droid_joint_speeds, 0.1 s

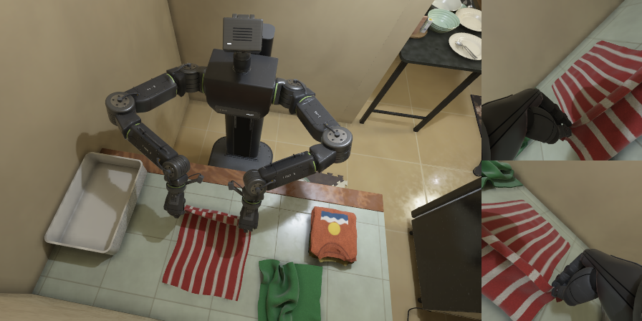R joints 106 37 -106 102 68 -67 70, 580 -121 954, -3 0 -100, 100 0 -3, 0, tips 13 33 104, 18 41 105, 5 42 105, -10 38 102, -23 40 92. L joints 109 35 -109 100 70 -65 72, 584 112 953, -3 0 -100, -100 0 3, 0, tips 12 -33 105, 18 -42 105, 3 -41 105, -11 -38 102, -23 -40 92. Torso joints 642. Base. Camera 826 125 1909, -46 -7 -89, -19 98 2

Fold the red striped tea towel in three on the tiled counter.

[-0.03, -0.03, 0.00, -0.06, -0.01, 0.03, -0.03, 1.00, 0.000, 0.000, 0.000, 0.000, 0.000, 0.000, 0.000, 0.000, 0.000, 0.000, 0.000, 0.000, 0.000, 0.000, 0.000, -0.03, -0.03, 0.00, -0.06, 0.00, 0.03, -0.02, 1.00, 0.000, 0.000, 0.000, 0.000, 0.000, 0.000, 0.000, 0.000, 0.000, 0.000, 0.000, 0.000, 0.000, 0.000, 0.000, 0.000, 0.000, 0.000, 0.00]
